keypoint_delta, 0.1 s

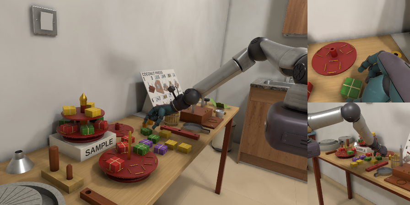R 4 347 946, -53 77 -37, -57 0 82, 40, tips 15 9 125, 15 84 125, 6 43 74, -10 40 66, -21 39 59. Base. Camera 395, 2 25 97, 100 -7 0

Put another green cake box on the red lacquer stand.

R498504498503500497498500505t500500500i500500500m500500500r500500499l500500500 B500500500
